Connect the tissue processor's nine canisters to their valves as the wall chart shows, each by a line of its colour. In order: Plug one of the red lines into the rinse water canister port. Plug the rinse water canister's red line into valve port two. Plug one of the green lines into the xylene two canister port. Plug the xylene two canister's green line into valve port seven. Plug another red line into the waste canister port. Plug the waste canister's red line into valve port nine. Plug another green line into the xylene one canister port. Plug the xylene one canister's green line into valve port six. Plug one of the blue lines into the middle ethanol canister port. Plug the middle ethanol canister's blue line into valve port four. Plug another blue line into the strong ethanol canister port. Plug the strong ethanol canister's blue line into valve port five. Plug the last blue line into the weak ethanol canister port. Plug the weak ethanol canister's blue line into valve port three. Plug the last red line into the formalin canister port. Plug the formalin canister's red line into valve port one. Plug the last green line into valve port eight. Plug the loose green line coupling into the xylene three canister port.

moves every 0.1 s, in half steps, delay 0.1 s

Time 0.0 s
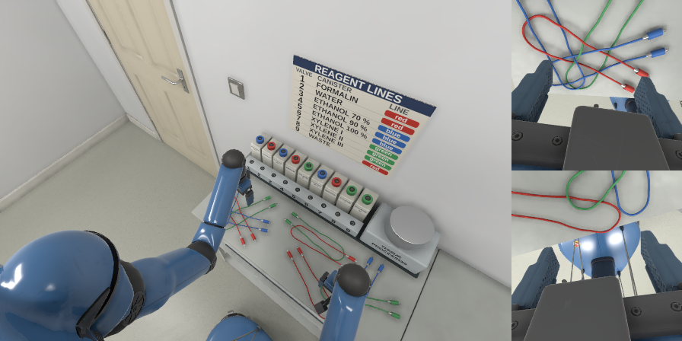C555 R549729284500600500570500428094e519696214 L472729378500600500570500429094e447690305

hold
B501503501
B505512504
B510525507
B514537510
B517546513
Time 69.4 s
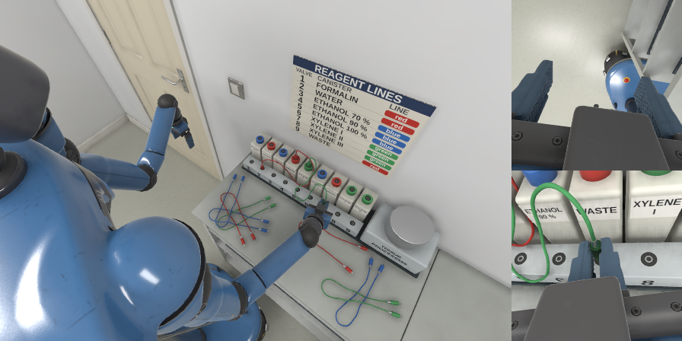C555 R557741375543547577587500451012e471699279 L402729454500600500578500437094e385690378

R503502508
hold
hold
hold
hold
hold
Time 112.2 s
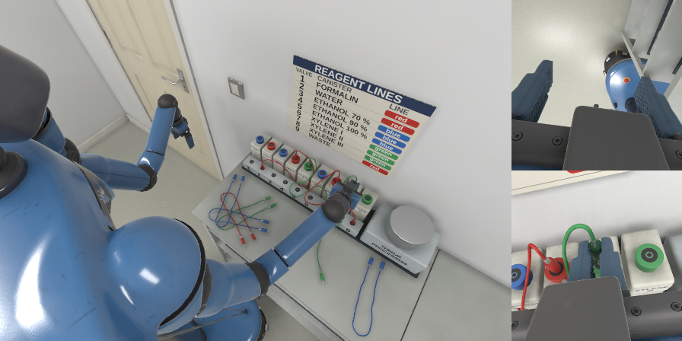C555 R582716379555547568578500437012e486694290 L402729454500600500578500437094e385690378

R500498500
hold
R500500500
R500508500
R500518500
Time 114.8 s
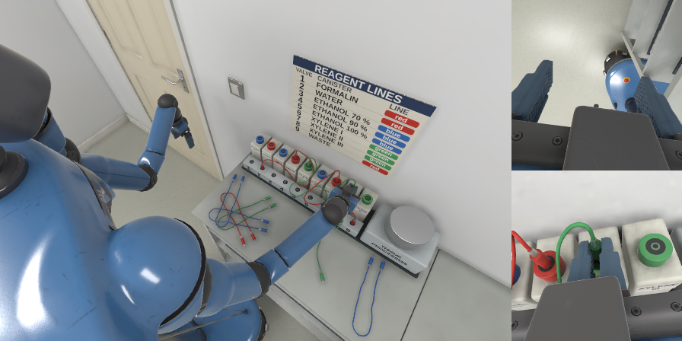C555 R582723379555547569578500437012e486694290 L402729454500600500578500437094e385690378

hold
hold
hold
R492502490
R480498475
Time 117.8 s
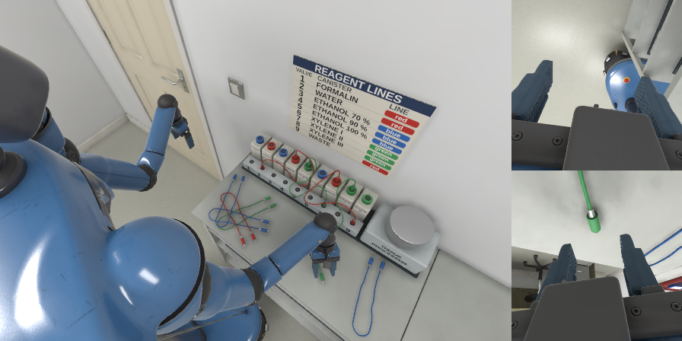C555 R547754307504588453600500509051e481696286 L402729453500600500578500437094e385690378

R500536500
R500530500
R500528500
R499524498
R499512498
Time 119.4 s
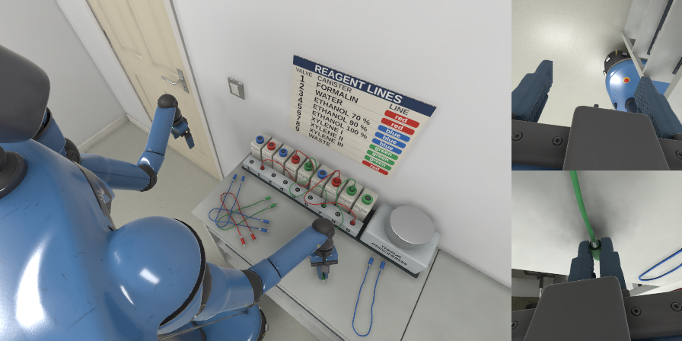C555 R547759307508591459600494506012e477698283 L402729454500600500578500437094e385690378

R486436556543524465500
R480458586550526463500
R477474602555526465500
R478484608561528467500
R478488610564528470500
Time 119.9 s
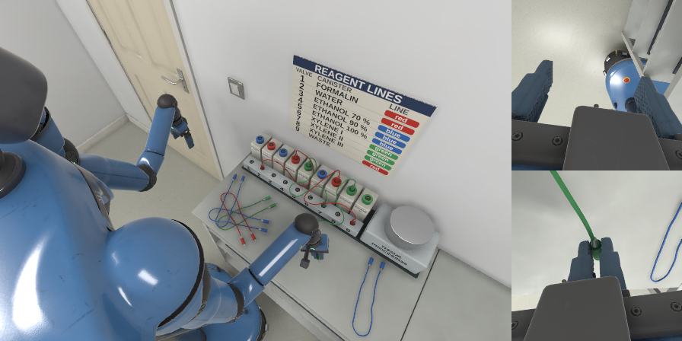C555 R542746327533594497591467474012e464700274 L401729453500600500578500437094e385690378

R478486610565524474500
R478484610566522476500
R476484611568522477500
R476486611570520481500
R479486607569516484500
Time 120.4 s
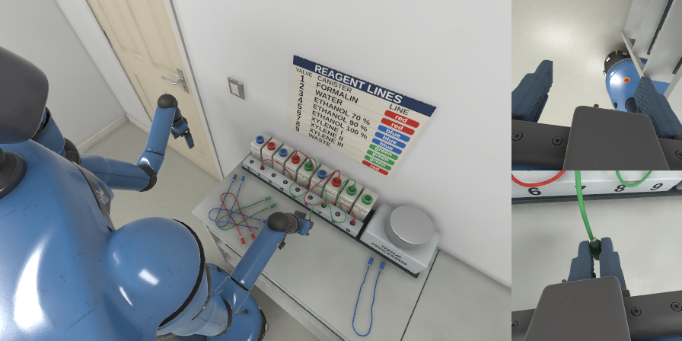C555 R537742357558572538573476435012e459700267 L402729453500600500578500437094e385690378

R493490598557512488500
R509494588544506493500
R527500575526502497500
R541506560512500498500
R541506543
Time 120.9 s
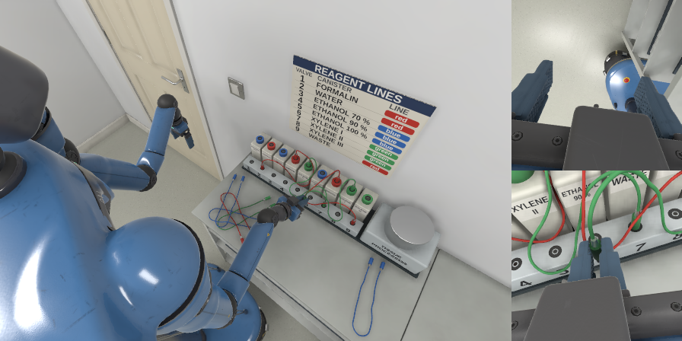C555 R539740381566547558566500425012e465699278 L402729453500600500578500437094e385690378

R532506529
R518502515
R505500502
hold
hold
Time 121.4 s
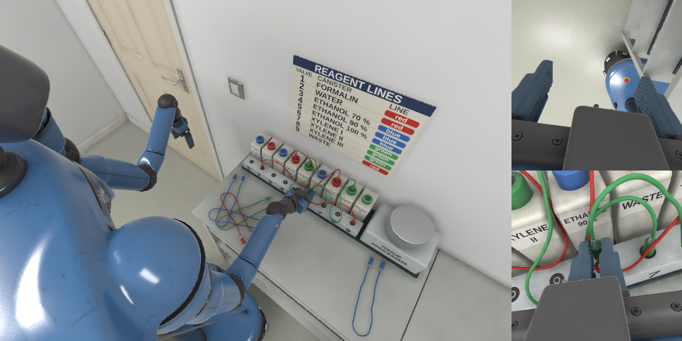C555 R545741386567547558566500425012e468699283 L402729454500600500578500437094e385690378

R499510498
R497520499
R498522501
R500518500
R499518498499500503500
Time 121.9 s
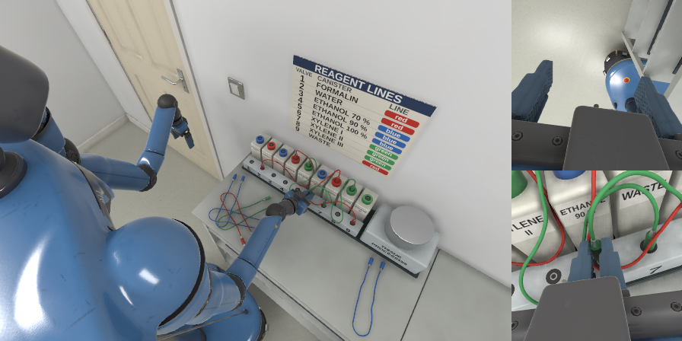C555 R544745386567546558566500425012e468699284 L402729453500600500578500437094e385690378

R499518498
R500522500497500503500
R499530498
R499544498496500506500
R499556496493500509500
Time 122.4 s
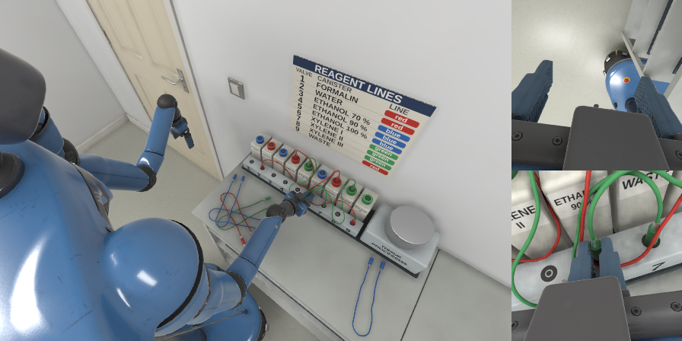C555 R544748386567546559566500425012e469698285 L401729453500600500578500437094e385690378

R499556496
R499548496
R499534496492500507500
R499516496495500504500
R499504498496500501500
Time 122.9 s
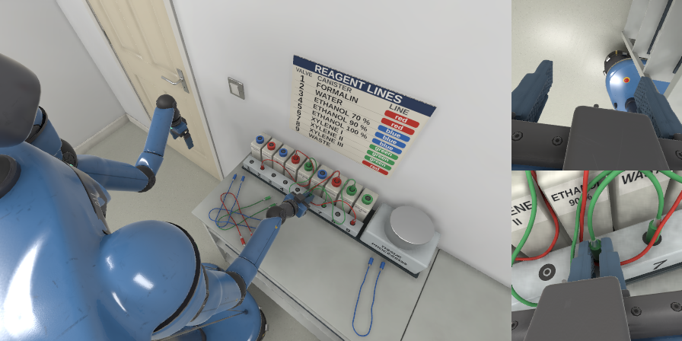C555 R544749386566546559566501425012e469698285 L401729453500600500578500437094e385690378

R499496498497500499500
R499494498
R500492500501500497500
hold
hold
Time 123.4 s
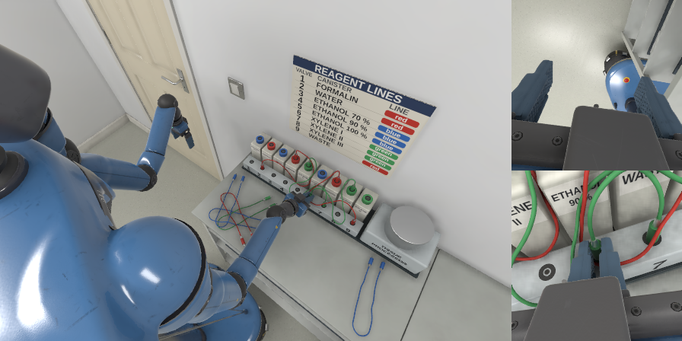C555 R544749386566547558566500425012e468699284 L402729454500600500578500437094e385690378

R500496500
R500498500500500500510
R500498500500500500509
hold
hold
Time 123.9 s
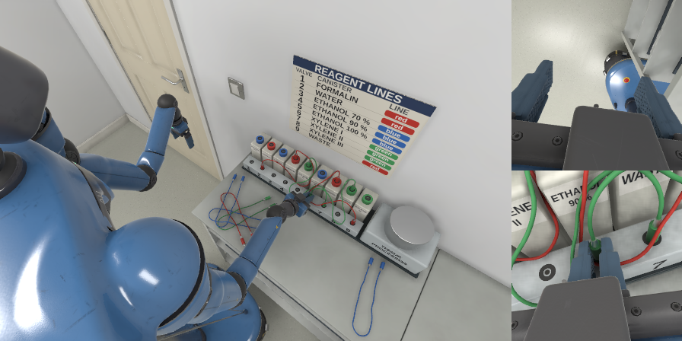C555 R544749386566548558566501425012e469698285 L402729453500600500578500437094e385690378

hold
hold
hold
R499500498
R499496498
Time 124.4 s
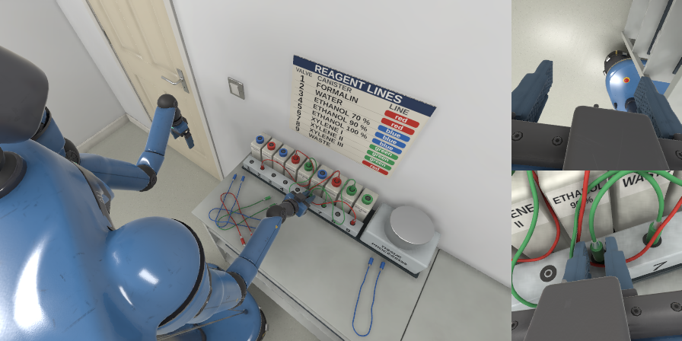C555 R544748386566547558566501425021e468698284 L402729453500600500578500437094e385690378

hold
R500498500
hold
R500498500499500498479
hold
R500500500500500500500
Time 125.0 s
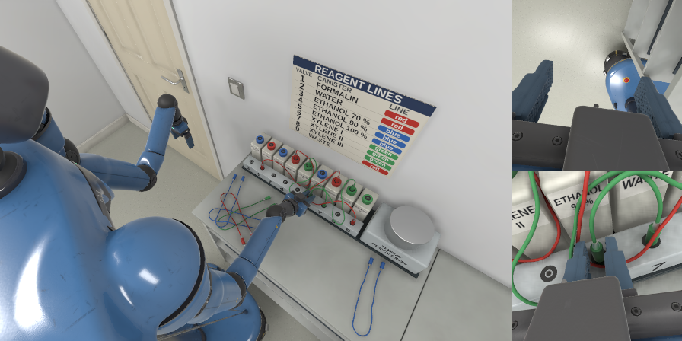C555 R544748386567547558566500425015e468698284 L402729453500600500578500437094e385690378

hold
hold
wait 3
R499508498499500503500
R499518498496500506500
R499534498494500506500
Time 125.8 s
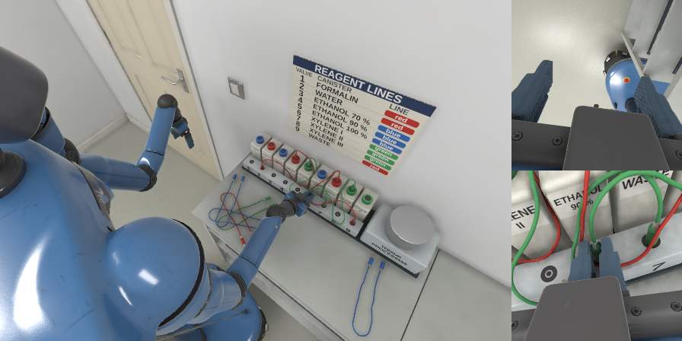C555 R544748386566547558566500425012e469698285 L401729453500600500578500437094e385690378

R499548496494500506500
R499550496493500509500
R499548496
R499534496492500507500
R499516498495500504500
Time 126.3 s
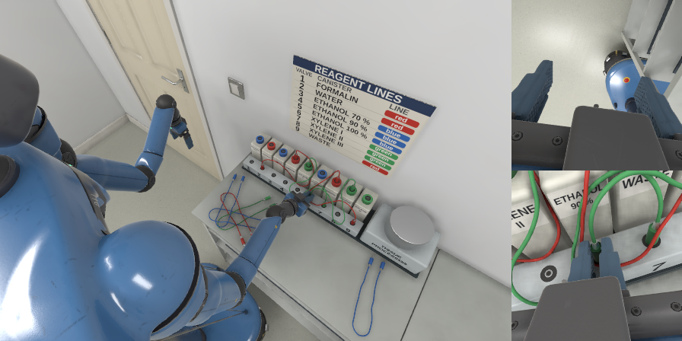C555 R544748386567546559566500425012e469698285 L401729453500600500578500437094e385690378

R499504498499500503500
R499496498500500500500
R500494500
hold
hold
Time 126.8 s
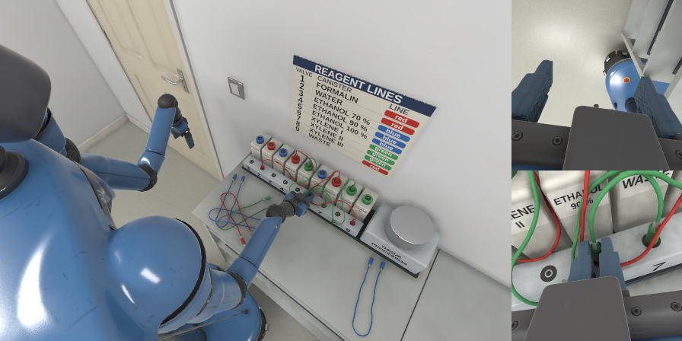C555 R544748386567547558566500425012e468699284 L402729454500600500578500437094e385691378

hold
R499494498500500500522
hold
hold
hold
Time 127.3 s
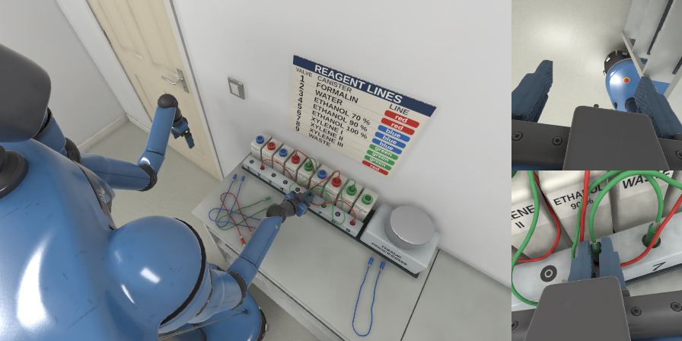C555 R545747386566547559566500425023e468698284 L402729454500600500578500437094e385690378

hold
hold
R497500499
R488486491
R478466480
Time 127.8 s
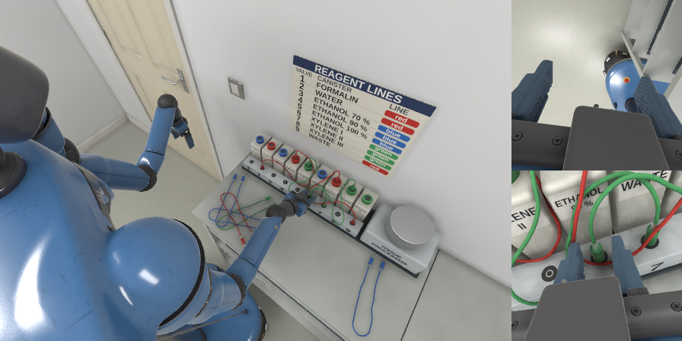C555 R543746385567547558566500425034e467699282 L402729454500600500578500437094e385690378

R463444469
R455430457503502501500
R461428444508508510500
R477438436517514524503
R510470439527524539500
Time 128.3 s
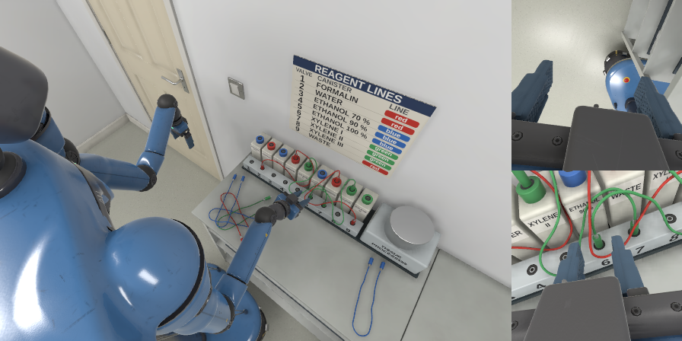C555 R534729372565549558561511422034e459700267 L401729453500600500578500437094e385690378

R540502447535532549505
R557518452536536553500
R559520453536538553506
R557518452534542552500
R554520450532542552500
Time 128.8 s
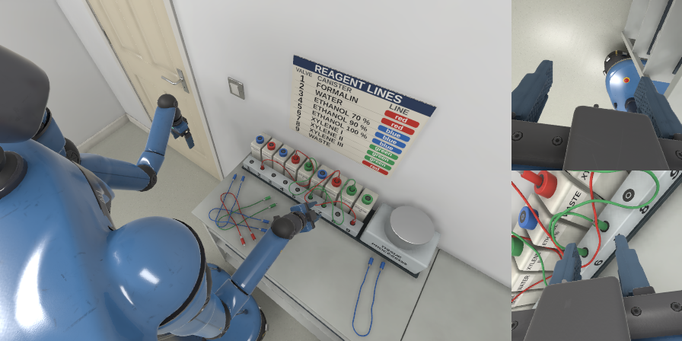C555 R547732358558560555515558420041e458700268 L402729454500600500578500437094e385690378

R554520450531544550500
R554518450531546550503
R555518452529546549500
R555520452527548550500
R555520452526550548500
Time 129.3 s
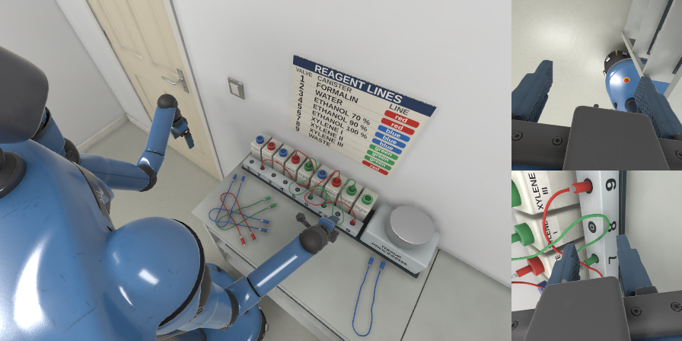C555 R562737345548571551453570447044e466700274 L402729453500600500578500437094e385690378

R556518450524550549504
R554518450522552548500
R554518450522554548500
R555518452521554546500
R555518452518556544504
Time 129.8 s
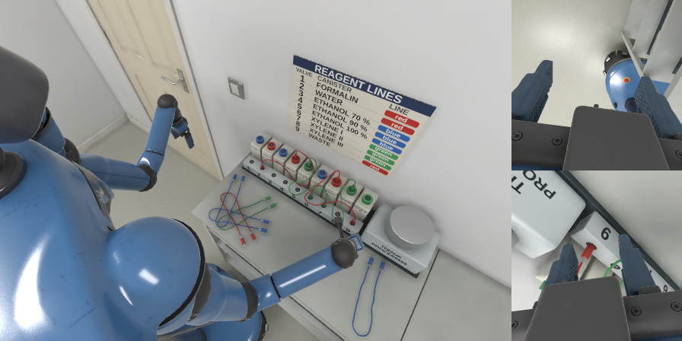C555 R578743332538580546410544496048e480697278 L402729453500600500578500437094e385690378

R555518452516556545500
R556520454516556543500
R554528461512552538500
R547536472507546531500
R537536484506534523500
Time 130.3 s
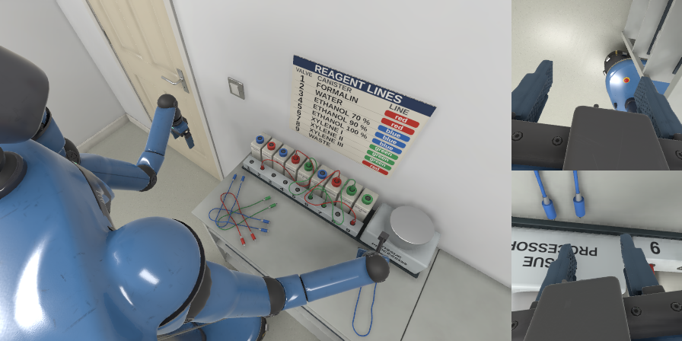C555 R593750321527587541411506546052e499691279 L402729453500600500578500437094e385690378

R528530494503520514500
R514516497500510506500
R504504499
hold
hold
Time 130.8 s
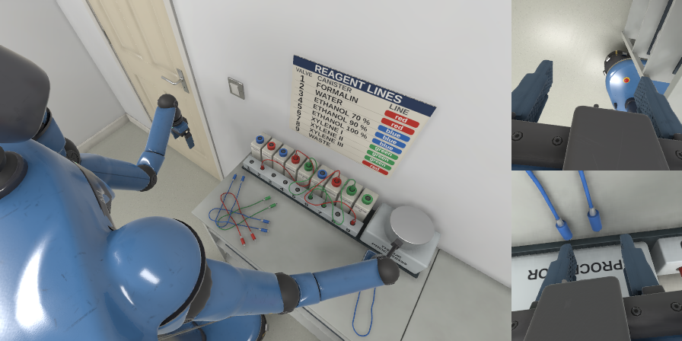C555 R596754320525588539416499554052e505688280 L402729453500600500578500437094e385690378

hold
R498518501500498500482
R497534499
R499536498
R500530500
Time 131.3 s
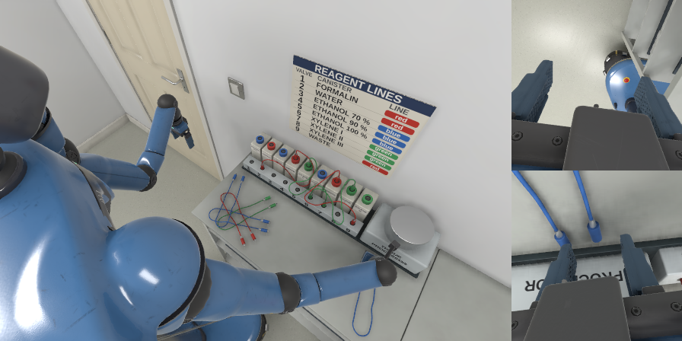C555 R596760320525589540416499554040e506687280 L402729453500600500578500437094e385690378

R500526500
R497522499
R499512498
R500504500
hold
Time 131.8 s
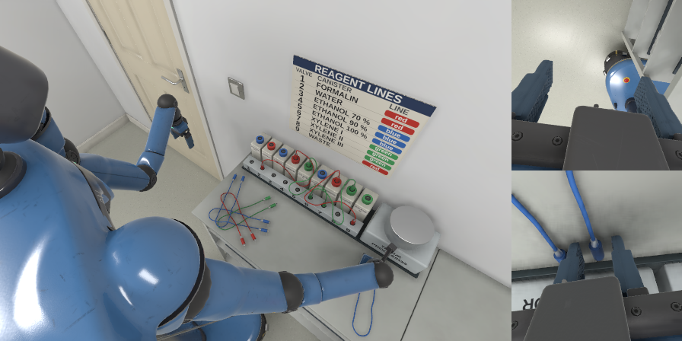C555 R596765320525588540416500554034e507686281 L401729453500600500578500437094e385690378

R500502500500498500466
hold
R500502500500500500500
hold
hold
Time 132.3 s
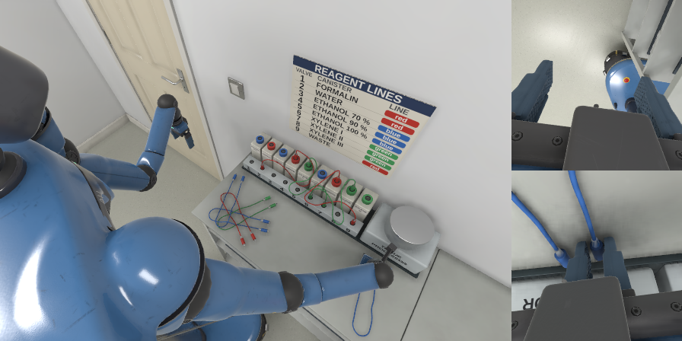C555 R596765320525588540415500553013e507686281 L402729453500600500578500437094e385690378

hold
hold
hold
R500480500501490496500
R500456500500478489500
R501436496499462479500
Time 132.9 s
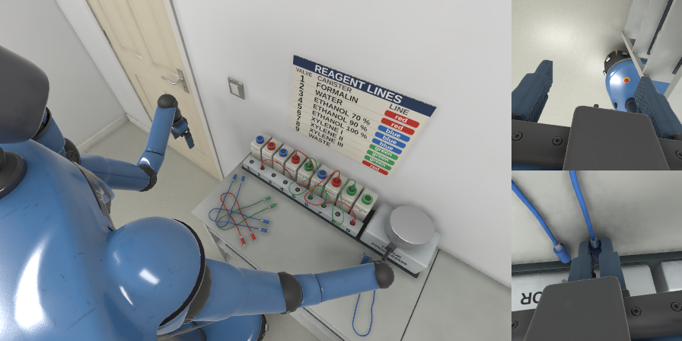C555 R596760320525587542411503546012e505688280 L402729453500600500578500437094e385690378

R500426489499446468500
R498432482497438463500
R498446477498436460500
R500454477498436458500
R501454478496438455500
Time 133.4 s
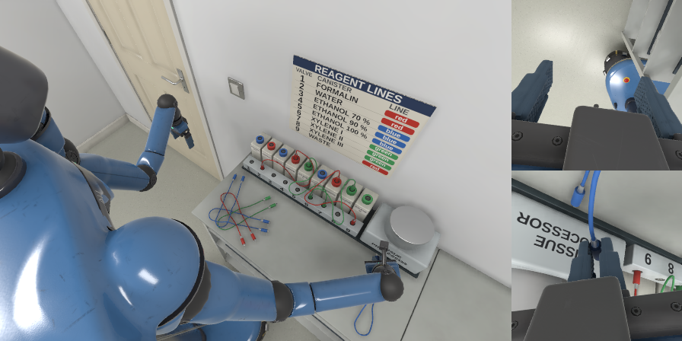C555 R596743315527579555407537493012e500691275 L401729453500600500578500437094e385690378

R501456478496440453500
R498454477497442450500
R498450477496444448500
R499448479495444446500
R499438481495446444500
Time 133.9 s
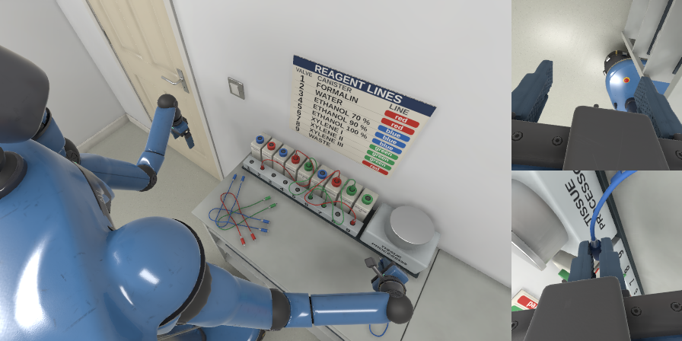C555 R595730309529568567451571450012e498692270 L402729453500600500578500437094e385690378

R499426481494448443500
R501412485496450442500
R500398487495454440500
R498388490494458443500
R499382492495462444500
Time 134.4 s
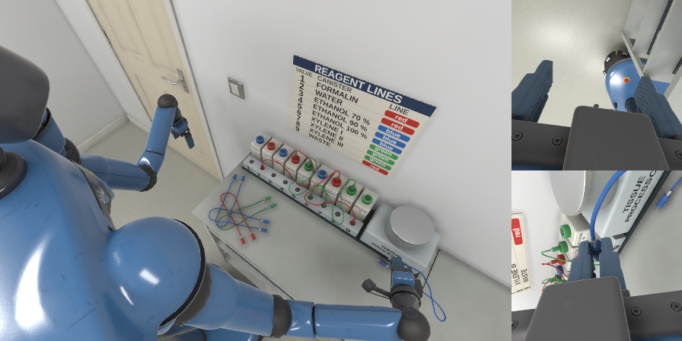C555 R595705305531555578520576438012e500691267 L402729453500600500578500437094e385690378

R500380494495464446500
R501382496495468446500
R501382496495470446500
R501380496497472446500
R501380496497472446500
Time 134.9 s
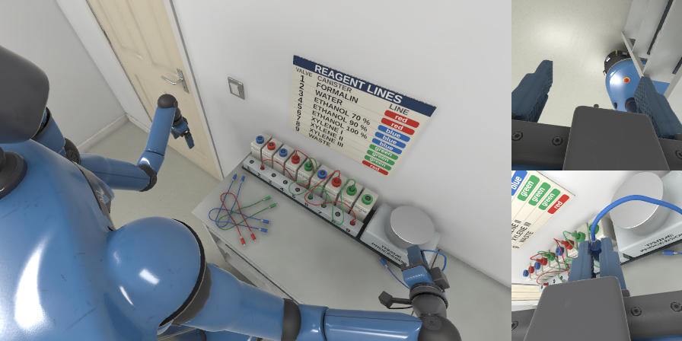C555 R595672303531543585571549449012e508686264 L402729453500600500578500437094e385690378

R499380496495474446500
R496384495495478446500
R492392496497480450500
R481418501498484460500
R467446503499490473500
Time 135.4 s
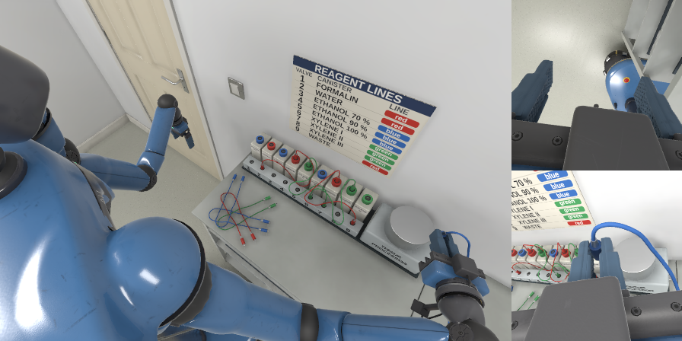C555 R593643302531531590593508465012e518679260 L402729453500600500578500437094e385690378

R456472507500494483500
R450488510
R448500510
R448504508500500500500
R448504508
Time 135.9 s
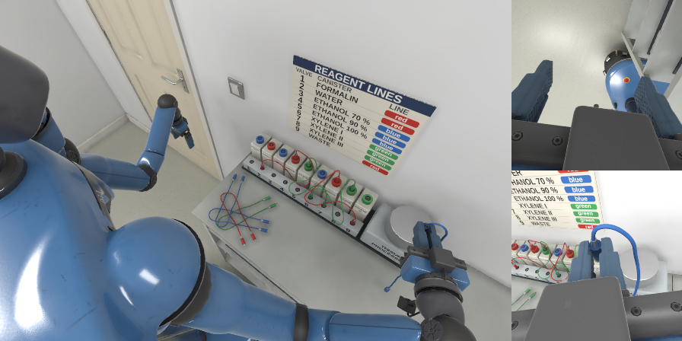C555 R580640305531529590594500467012e511684261 L402729453500600500578500437094e385690378

R448504508
R448506508500498500500
R448506508
R448506510
R452510509
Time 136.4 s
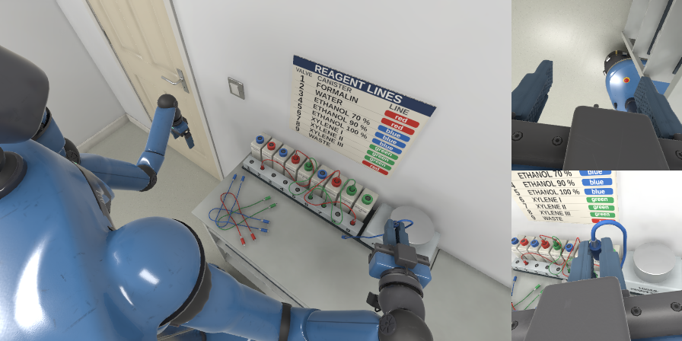C555 R566641307531529590595500467012e502689263 L402729453500600500578500437094e385690378

R458526507500500500500
R468546505498502501500
R482568502
R492586503498502501500
R498594513497504503500
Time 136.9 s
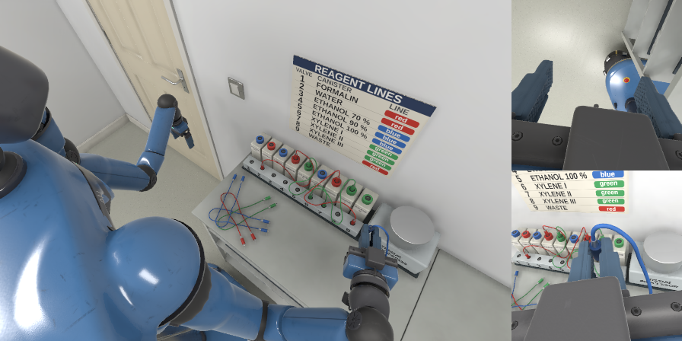C555 R559654308532530590594500466012e490695265 L402729453500600500578500437094e385690378

R498590530495506504500
R492576560494508502500
R487564588492510503500
R486556601492512503500
R484552604495512504500
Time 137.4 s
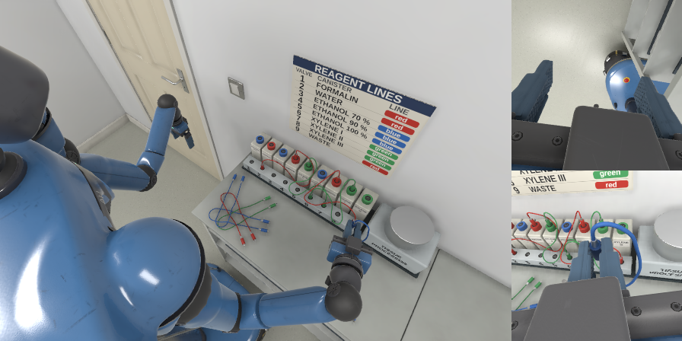C555 R556677327538536585591501459012e468699271 L402729453500600500578500437094e385690378

R486552603495512504500
R486552603494512502500
R486554603494512502500
R486552603495512504500
R487550605497512503500
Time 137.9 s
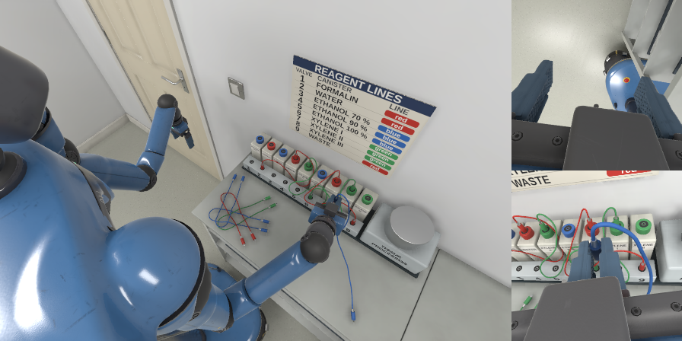C555 R553692355546542578586501449012e463700272 L402729453500600500578500437094e385690378

R488550607496512501500
R487552605496512501500
R487550605497512503500
R491548599497510503500
R500544594498508501500
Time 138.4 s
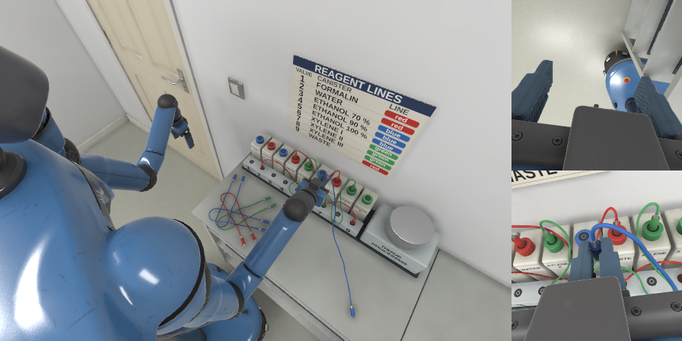C555 R549707383553546571580500440012e469699281 L402729453500600500578500437094e385690378

R514536580498506501500
R526530567
R532522552501502502500
R528514537
R517504517
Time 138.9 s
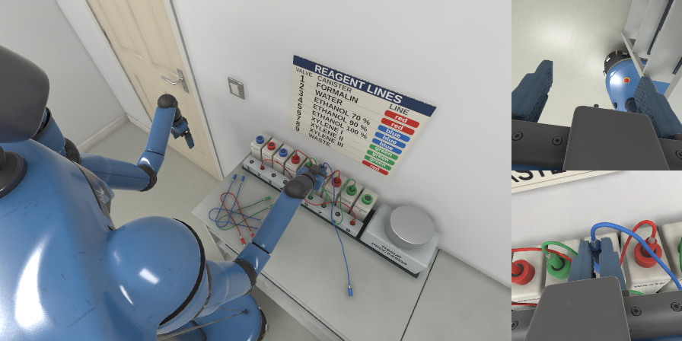C555 R555715399555547569578500438012e476696292 L402729454500600500578500437094e385690378

hold
R500498500
hold
hold
hold
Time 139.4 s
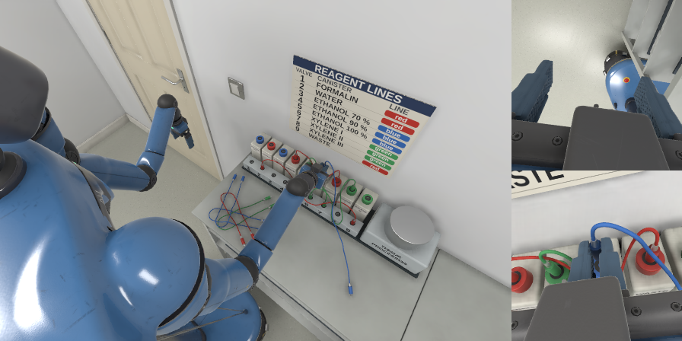C555 R556715400555547569578500437012e478695295 L402729453500600500578500437094e385690378

hold
hold
hold
hold
hold
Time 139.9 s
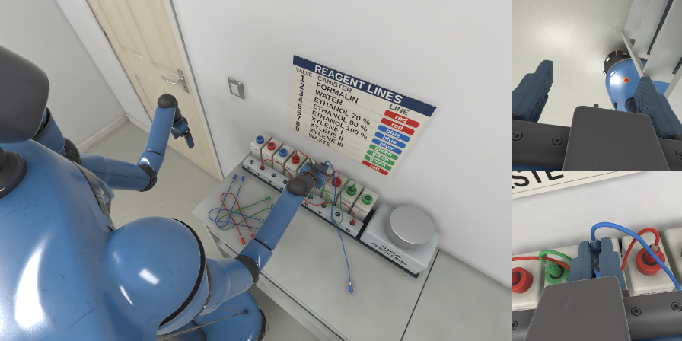C555 R556715400555547569578500437012e478695295 L402729453500600500578500437094e385690378

hold
hold
hold
hold
hold
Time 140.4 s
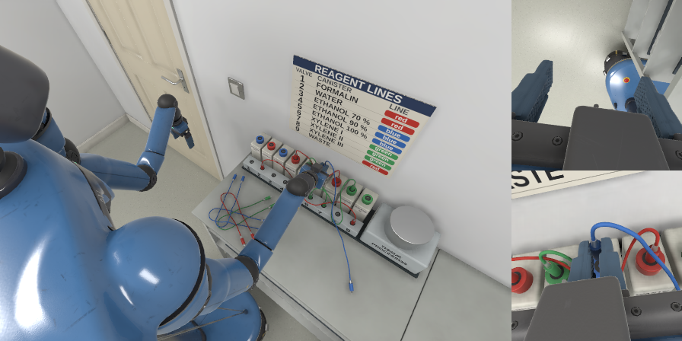C555 R556715400555547569578500437012e478695295 L402729453500600500578500437094e385690378

hold
hold
hold
hold
hold
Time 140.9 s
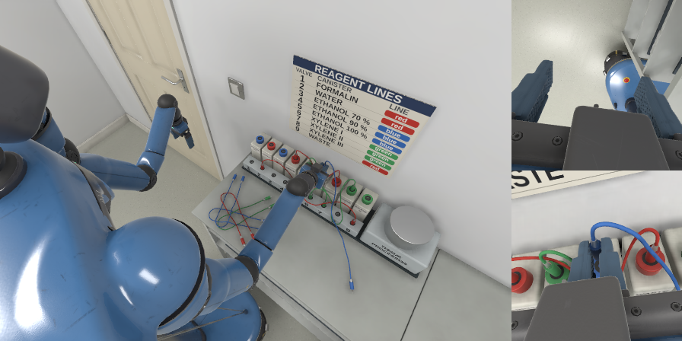C555 R556715400555547569578500437012e478695295 L402729453500600500578500437094e385690378

hold
hold
hold
hold
hold
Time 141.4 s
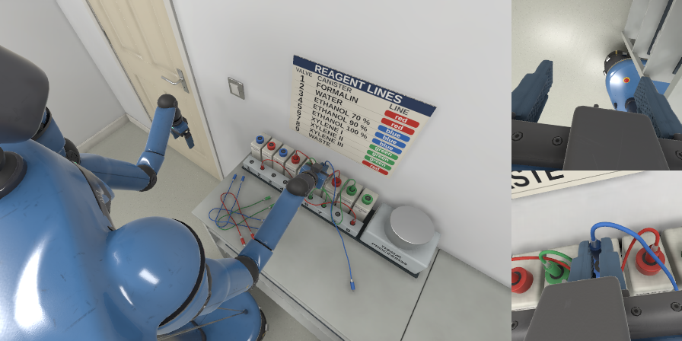C555 R556715400555547569578500437012e478695295 L402729453500600500578500437094e385690378

hold
hold
hold
hold
hold
